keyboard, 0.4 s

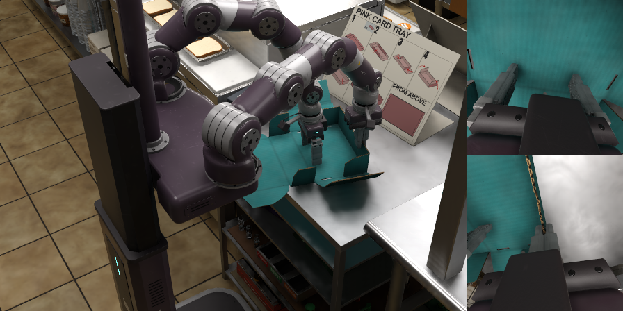R 322 1222 1508, 0 100 2, 97 -1 23, 4. L 183 1271 1534, 6 100 1, 23 0 -97, 88. Base. Camera 1287, -3 64 77, 100 4 0

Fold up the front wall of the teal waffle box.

R> d2 w1 z2
